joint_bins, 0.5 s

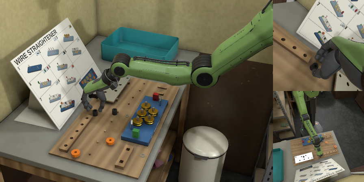R joints 36 6 59 -58 7, 682 -222 43, 0 0 -100, 99 -16 0, 28, tips 15 26 124, 24 69 126, 6 68 125, -10 40 66. Torso joints 757. Base. Camera 439 791 808, 7 -83 -55, -100 -10 2

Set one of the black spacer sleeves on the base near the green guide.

128 128 123 134 128 77 128 127 128 128 128 128 128 129 128 128 128 128 128 128 128 128
